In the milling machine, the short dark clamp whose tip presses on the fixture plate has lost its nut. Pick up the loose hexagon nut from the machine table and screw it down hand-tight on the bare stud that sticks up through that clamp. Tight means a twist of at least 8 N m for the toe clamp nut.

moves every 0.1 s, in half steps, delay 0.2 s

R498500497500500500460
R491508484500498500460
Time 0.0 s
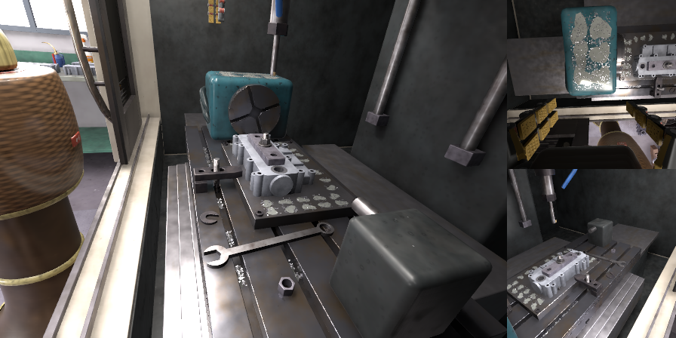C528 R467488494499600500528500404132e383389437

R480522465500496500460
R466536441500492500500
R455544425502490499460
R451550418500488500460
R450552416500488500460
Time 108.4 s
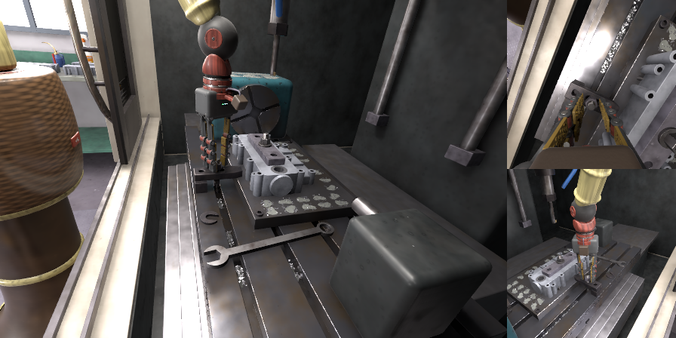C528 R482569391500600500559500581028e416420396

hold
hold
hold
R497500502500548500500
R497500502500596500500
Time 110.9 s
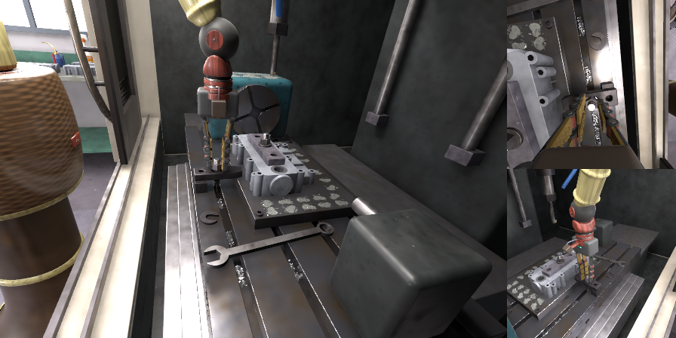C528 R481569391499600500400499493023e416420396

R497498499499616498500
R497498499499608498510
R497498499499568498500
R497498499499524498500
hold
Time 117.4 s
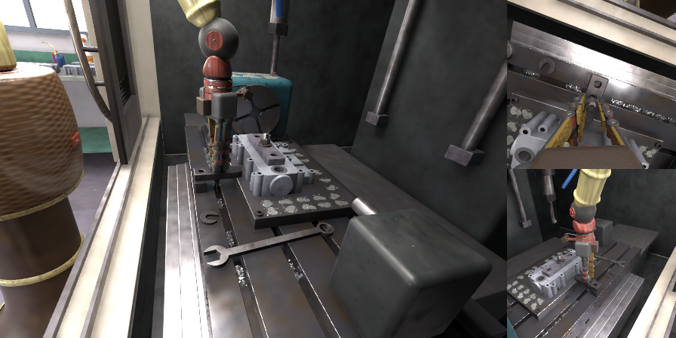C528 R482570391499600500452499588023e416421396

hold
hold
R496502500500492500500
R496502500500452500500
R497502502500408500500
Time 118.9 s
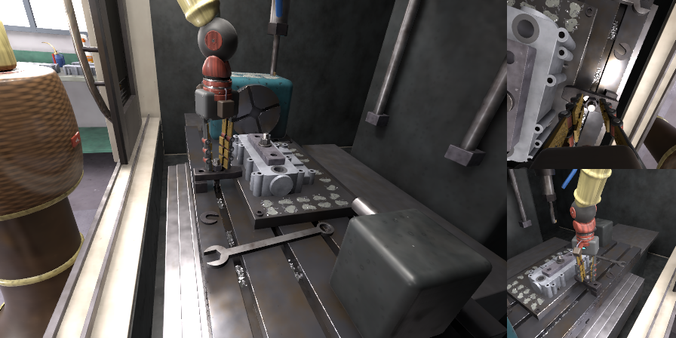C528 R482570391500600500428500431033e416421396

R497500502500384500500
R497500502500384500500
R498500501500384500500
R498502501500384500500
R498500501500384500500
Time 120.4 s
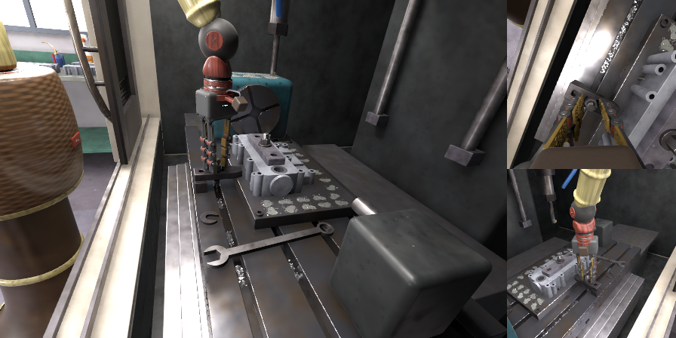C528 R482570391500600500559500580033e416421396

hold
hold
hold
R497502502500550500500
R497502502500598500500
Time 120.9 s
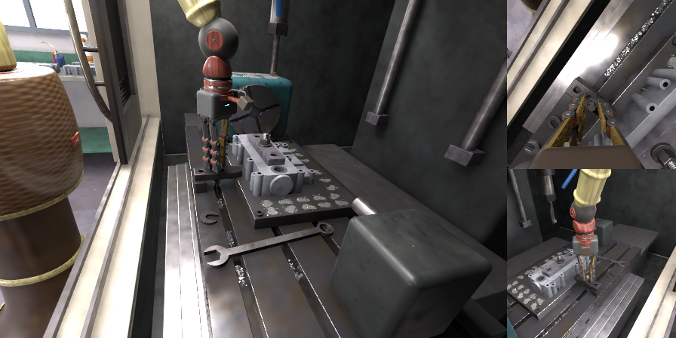C528 R482570391500600500555500583023e416421396

R497502502502614499500
R497502502501614497500
R499502503500614500500
R499502503502616499500
R499502503501616497500
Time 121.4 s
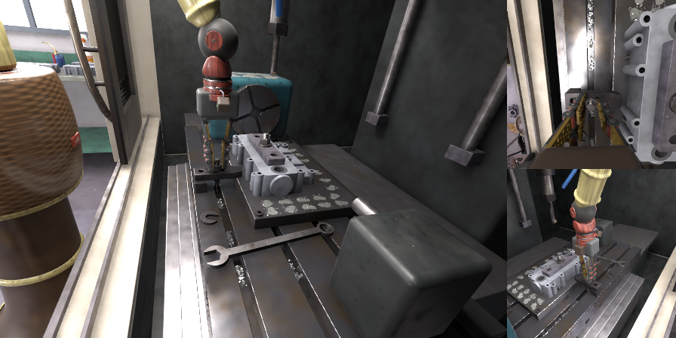C528 R481570390500600500598500520023e416421396

R499502503499616498500
R499502503501616497500
R499502503501616497500
R501502502501616497500
R501502502501614497500
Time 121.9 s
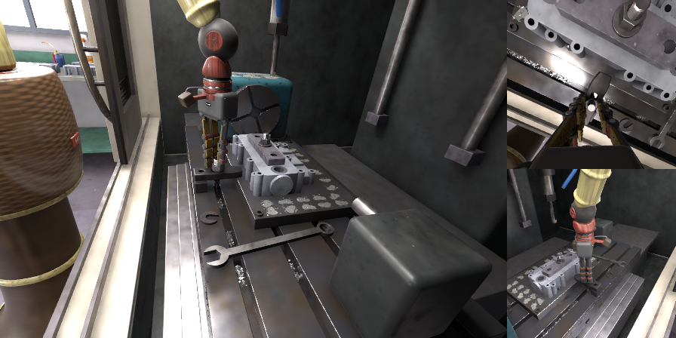C528 R481570391500600500555500417023e416421396

R501502502501614497500
R501502502501616497500
R500502500499616498500
R500502500499616498500
R500500500501616497500
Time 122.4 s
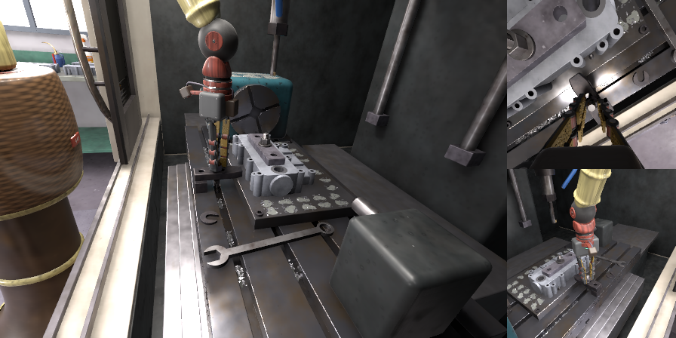C528 R481570391499600500453500412023e416421396

R500500500499616498500
R500500500499616498500
R500500500499616498500
R499500498499614498500
R497500499499614498500
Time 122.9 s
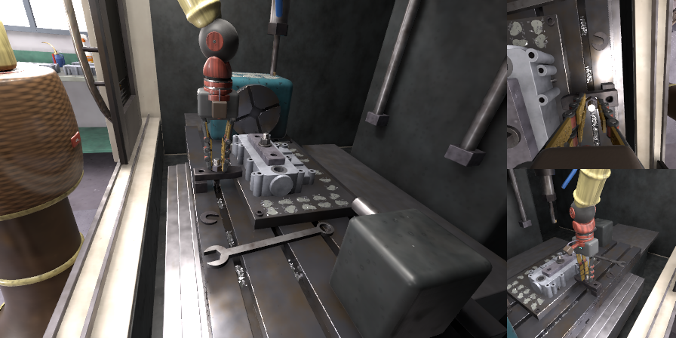C528 R481570391499600500401499490023e416421396

R497500499499616498500
R497500499499612498500
R497500499499590498500
R497500499499564498500
R497500499499536498500
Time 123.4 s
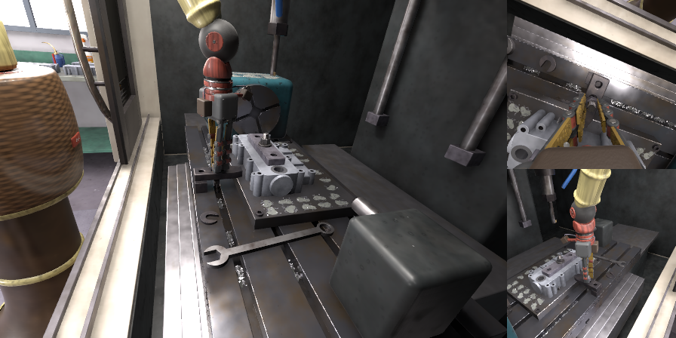C528 R482570391500600501450499587023e416421396

R498500501
hold
hold
R498500501500504500504
R498500501500504500510
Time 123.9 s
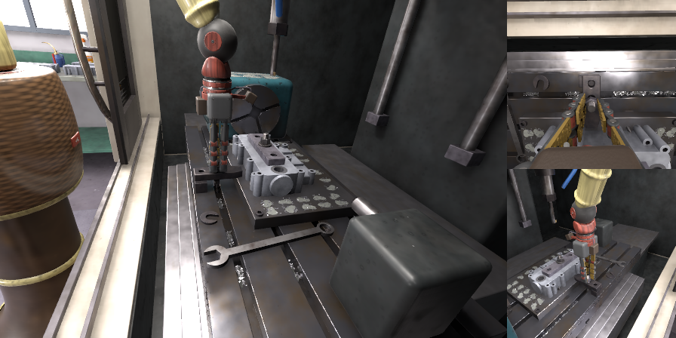C528 R481570391500600500469500595025e416421396

R498500501500504500509
hold
hold
hold
R497492502
R498480501
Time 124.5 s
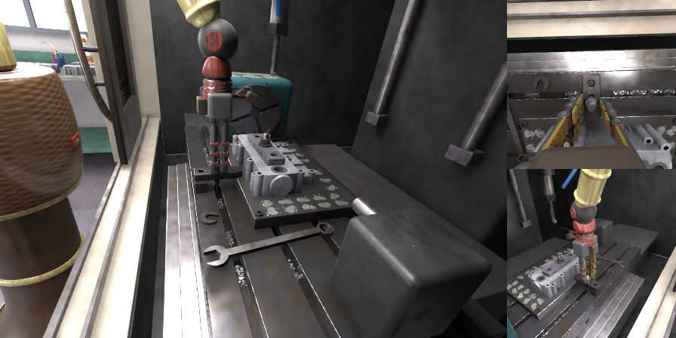C528 R482570391500600500471500596034e416421396

R499468498
R499460494500498500500
R503458482500492500500
R506462471500482500500
R512472461500456500500
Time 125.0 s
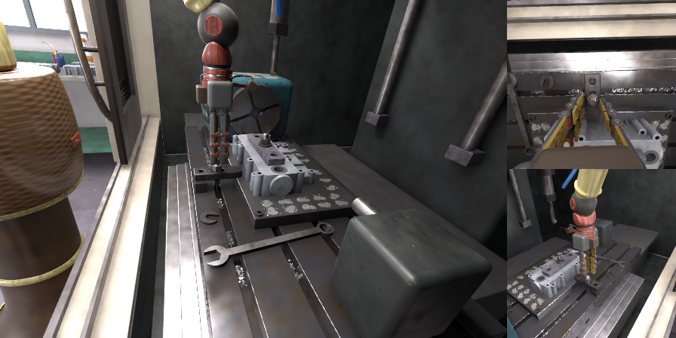C528 R482561389500600500468500595034e412416395

R513486454498432501500
R512498449498422501500
R514500448500422500500
R517500449500422500500
R516502452498420501500
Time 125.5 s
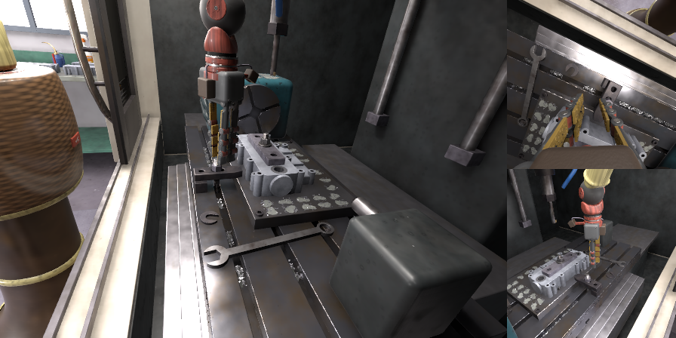C528 R485557378500600500426500567034e412415391

R519502452497420499500
R522502453499420498500
R524502454499420498500
R524504454500420500500
R525504456498420501500
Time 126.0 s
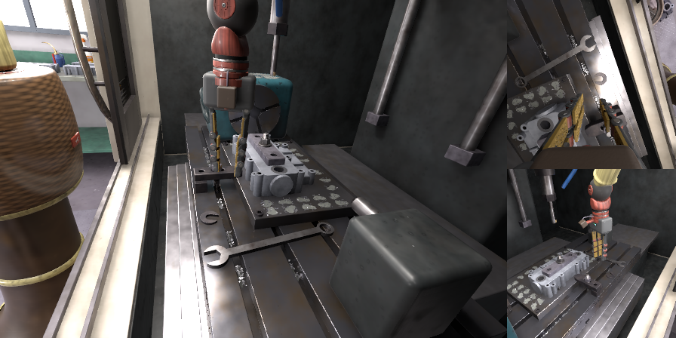C528 R492558362500600500400500491034e416420382

R527504455497422499500
R528504456499422498500
R528504456500420500500
R528504456500420500500
R526510457499420498500
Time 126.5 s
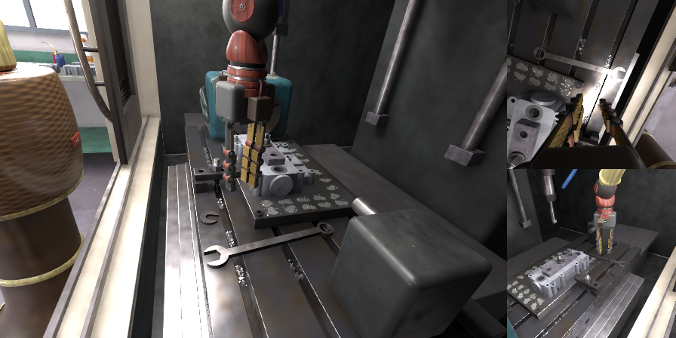C528 R499559351500600501427500431034e419426377

R523518459499420498500
R520526466497422499500
R516538475497422499500
R510546485499422498500
R503550494500434500500
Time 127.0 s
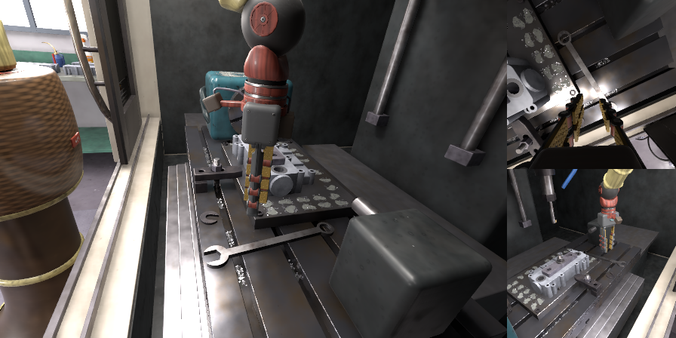C528 R506563340500600500494500400034e424435370

R499546498499450498500
R497536502499472498500
R494526501
hold
R498502501
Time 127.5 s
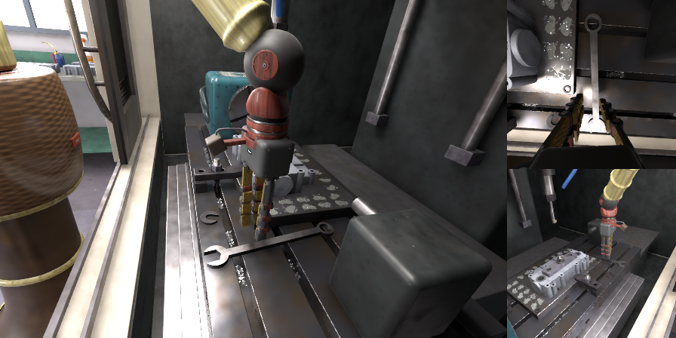C528 R507576338500600500539501408034e428446368

hold
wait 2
R498508497
R501514493500502500500
R501520493
R501522493
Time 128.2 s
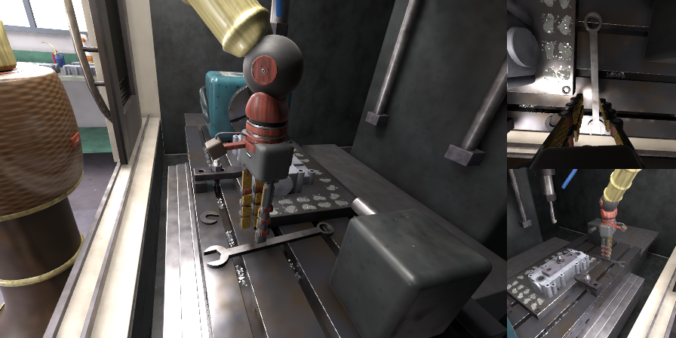C528 R507577338500600500538500408034e428447367

R498522497
R499518498
R498514501
R498510501
R497506502
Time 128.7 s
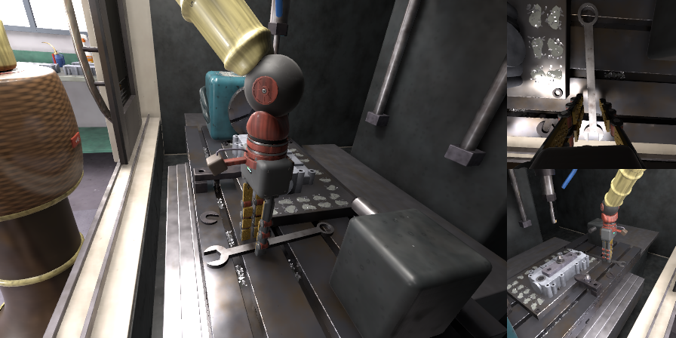C528 R508582336500600501538501407034e429451366

hold
R496500500500502500466
hold
hold
hold
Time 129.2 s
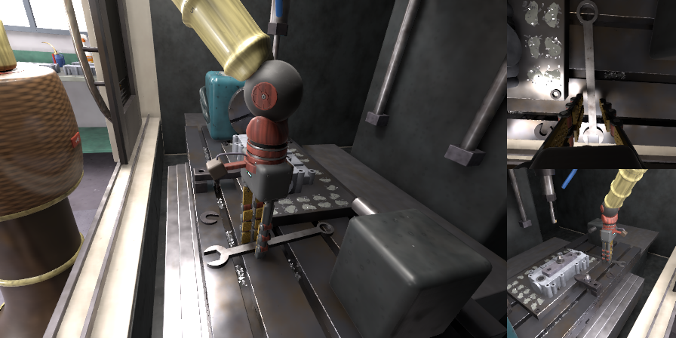C528 R508583336500600500537500407034e430452366

hold
hold
hold
hold
hold
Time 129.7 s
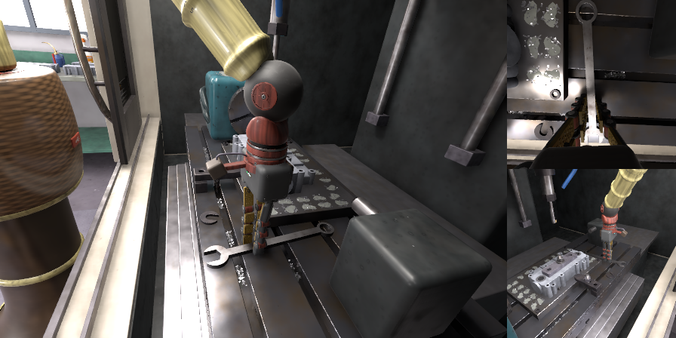C528 R508583336500600500537500407016e430452366

hold
R498498501
R498488501
R497472502
R497452502
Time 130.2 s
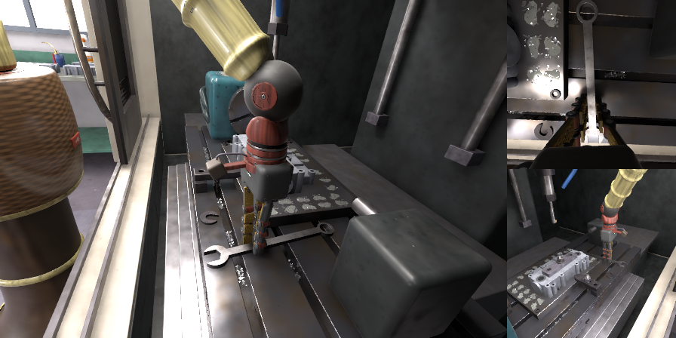C528 R508583336500600500537500407016e430452366

R491436505
R478426510499498498500
R466422517
R446426526500498500500
R429436533501496502500
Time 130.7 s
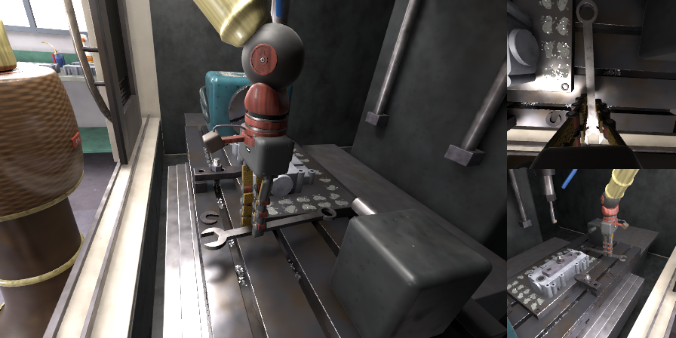C528 R506571337500600500537500407016e426441368

R418448538
R413456538501498502500
R408468541501496502500
R407480544
R406496545501496502500
